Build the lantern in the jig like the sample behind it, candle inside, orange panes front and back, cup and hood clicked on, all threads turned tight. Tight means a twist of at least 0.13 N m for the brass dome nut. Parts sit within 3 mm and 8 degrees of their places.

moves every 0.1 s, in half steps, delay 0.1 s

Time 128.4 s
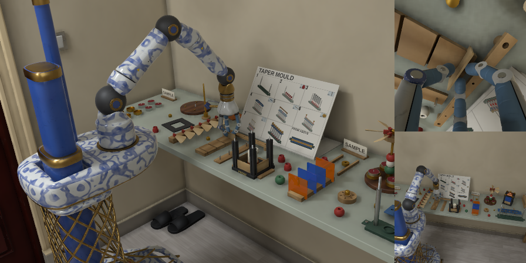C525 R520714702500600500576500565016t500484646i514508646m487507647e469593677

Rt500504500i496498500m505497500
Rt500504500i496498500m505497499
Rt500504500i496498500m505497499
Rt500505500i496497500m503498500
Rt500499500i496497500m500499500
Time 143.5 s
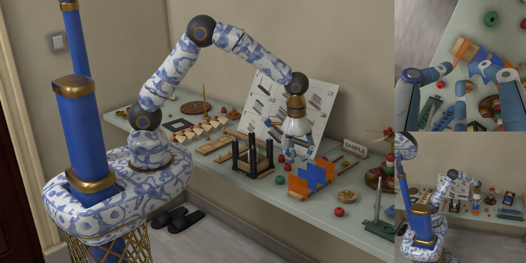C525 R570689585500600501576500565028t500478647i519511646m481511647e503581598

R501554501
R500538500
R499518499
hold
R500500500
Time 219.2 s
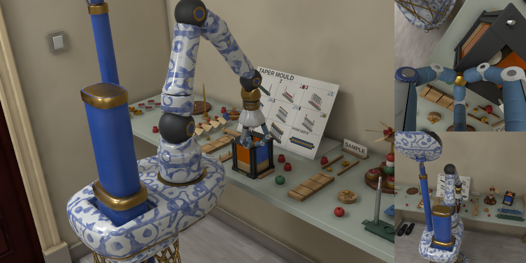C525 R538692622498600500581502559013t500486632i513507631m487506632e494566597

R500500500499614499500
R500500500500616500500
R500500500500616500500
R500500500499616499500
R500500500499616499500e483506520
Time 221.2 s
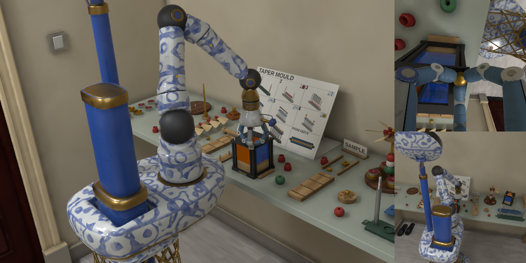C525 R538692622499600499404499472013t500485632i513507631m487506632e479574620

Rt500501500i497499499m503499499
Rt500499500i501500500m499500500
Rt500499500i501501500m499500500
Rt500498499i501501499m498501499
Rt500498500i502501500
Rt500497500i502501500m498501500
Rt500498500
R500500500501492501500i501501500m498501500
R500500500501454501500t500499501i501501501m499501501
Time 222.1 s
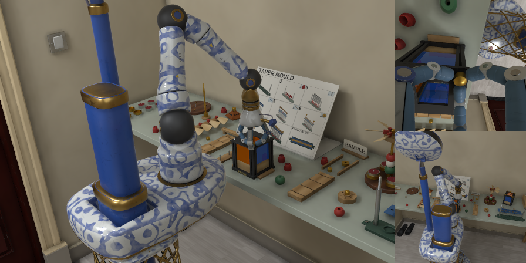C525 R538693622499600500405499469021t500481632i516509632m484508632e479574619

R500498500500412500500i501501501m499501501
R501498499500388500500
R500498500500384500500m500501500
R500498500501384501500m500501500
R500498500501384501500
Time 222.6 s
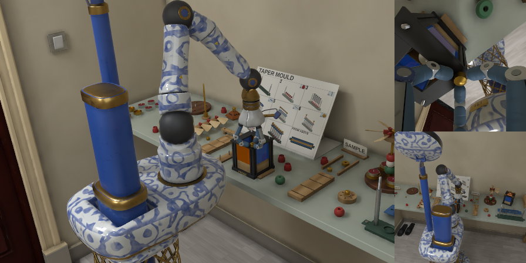C525 R538692622499600499469499405023t500480633i517509633m483510632e485569609

R501498499501384501500
R501500501500384500500
R500500500500386500500
R500498500501384501500
R500498500501384501500
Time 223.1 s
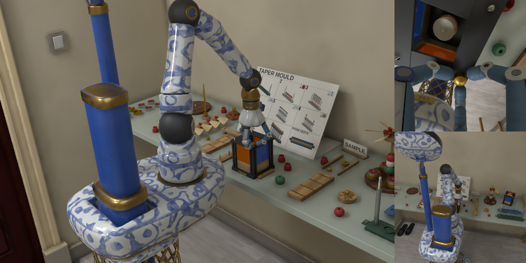C525 R538692622499600499568500427023t500480633i517510633m483510632e490567602

R500498500501384501500
R500500500501386501500
R500500500501386501500
R500498500500384500500
R500498500500384500500
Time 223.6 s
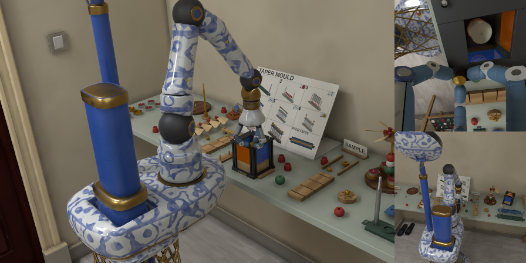C525 R538692622499600499597501524023t500480633i517510633m483510632e493566598

R500500500501384501500
R500500500501384501500
R500500500501384501500
R500500500500384500500
R501500499500384500500
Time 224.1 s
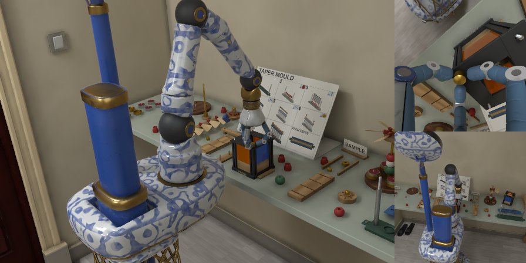C525 R538692622499600499526501597023t500480633i517510633m483510632e495566595

R500500500501384501500e502500496
R500500500501384501500
R500500500500384500500
R500498500501384499500
R500500500503384500500
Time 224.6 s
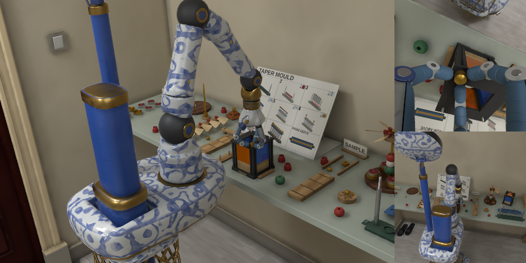C525 R538692622499600500428500570023t500480633i517510633m483510632e496566593

R500500500501384501500
R500500500500384500500
R500500500500384500500
R500500500500392500500t500503500i498499500m502499500
R500500500500432500500t500505500i496498500m504497500
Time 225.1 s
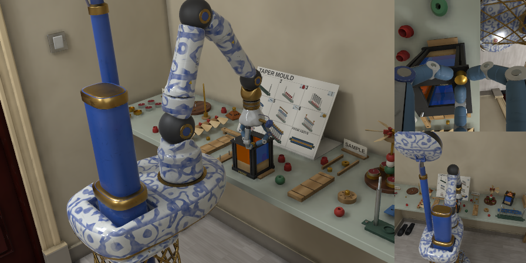C525 R538692622499600499404498473023t500481633i516509633m483510632e499566591

R500498500501474499500t500505500
Rt500505500i496497500m504497500
R500500500t500504500i500500499m505498500
Rt500501498i496498497m503499498
Rt500504496i491495494m507496494
Rt500505495i489494493m509495493
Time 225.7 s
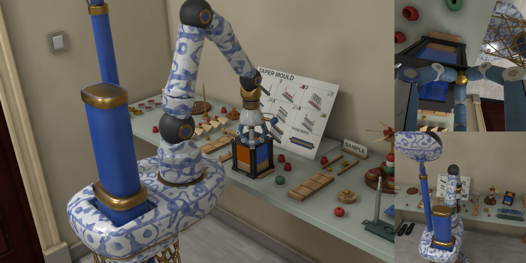C525 R538692622499600500408499462014t500486633i514508633m487507633e498566590

R500500500500508500500i491495494m508496494
R500498500500548500500t500505497
R500498500499592501500
R500498500499614501500i490495494m508495494
R500498500500616500500t500506496i489495493m509495493
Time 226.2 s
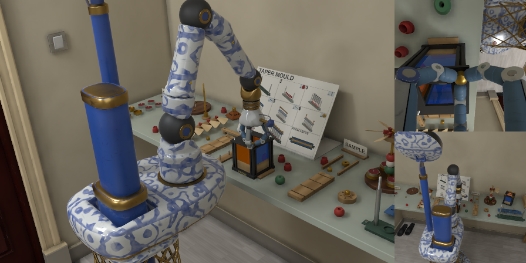C525 R538692622499600499400499506013t500486632i513507632m488507632e498566591

R500498500500616500500t500507495i488494491m510494492
R500498500499618499500i487494491m511494492
R500498500497618500500
R500498500500618500500e491500514
R501498501500616500500
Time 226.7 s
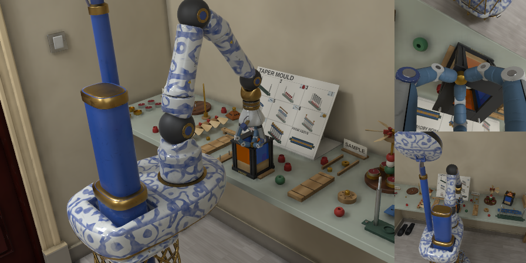C525 R538692622499600499458500591013t500486632i513507632m488507632e496566594

R501498501500616500500
R501498501499618499500
R501498501499618499500
R501498501500616500500
R501498501500618500500
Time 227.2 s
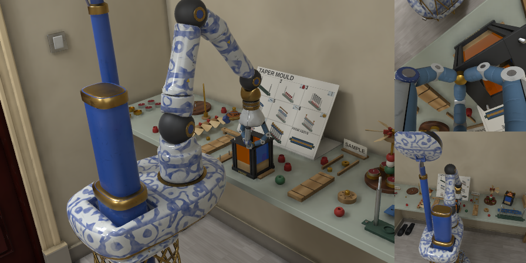C525 R538692622499600499559501581013t500486632i513507632m488506632e494566597

R501498501500620500500
R501498501500618500500
R503498500500618500500
R501500499497616500500
R501500499497616500500e485504522
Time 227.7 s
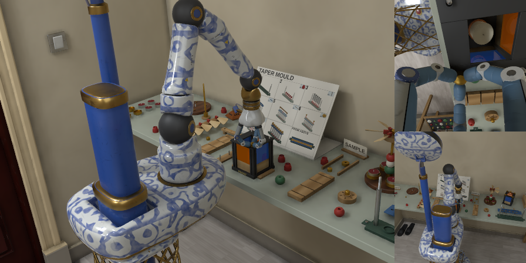C525 R538692622499600500599501485012t500486632i513507632m488506632e492567600

R501498501499618499500
R501498501499618499500
R501498501500618500500
R501498501500618500500
R500498500499616499500
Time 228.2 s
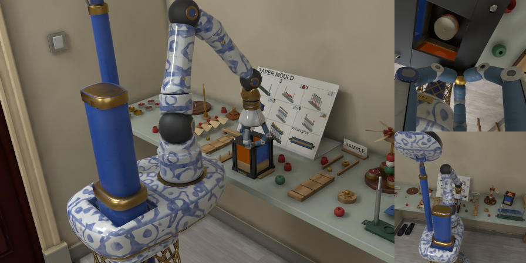C525 R538692622498600500534501406012t500486632i513507632m487506632e488568605

R500498500499616499500
R500498500499618499500
R501498499500618500500e474516540
R500498500500616500500
R500498500499616501500
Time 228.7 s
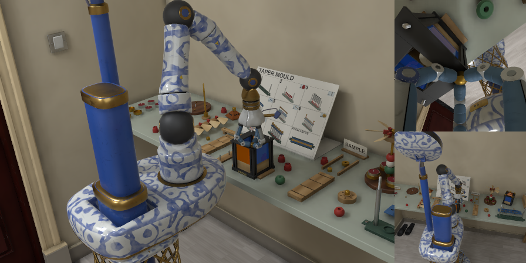C525 R538692622499600500433499425013t500486632i513507632m487506632e482571614

R500498500499610501500e464534559
R500498500499570499500
hold
R500498500500504500500
Rt500505498i492495494m508496495
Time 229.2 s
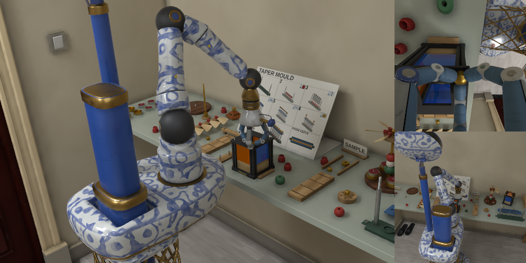C525 R538692622499600500402499480013t500486631i513507632m488507632e477576622

hold
Rt500503499i494496496m506497496
Rt500501499i497499499m502499499
Rt500500499i500501500m500500499
Rt500499499i501501499m499500499
Rt500498499i501501499m499501499
Rt500497500i502501500m498501500
Rt500497500i502501500m497502500
Rm498501500
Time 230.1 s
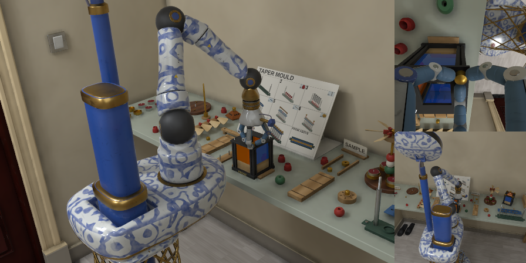C525 R538692622499600500402499480020t500482632i516509633m485508632e477576622

Rm498501500
Rt500499501i501501500
R501500499500492500500t500499501m499501500
R501500499500452500500
R500500500500408500500
R500498500501388501500
